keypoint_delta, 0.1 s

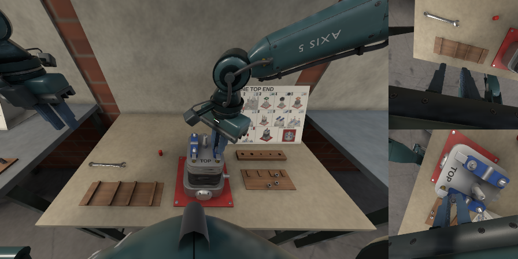R 68 281 247, 0 100 1, -65 -1 76, 13. L -332 210 261, 0 100 -1, 100 0 0, 29. Base. Head 0 41. Camera 527, 0 66 75, 100 0 0

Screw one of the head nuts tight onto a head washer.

R500501500490500508510500491 L500500500
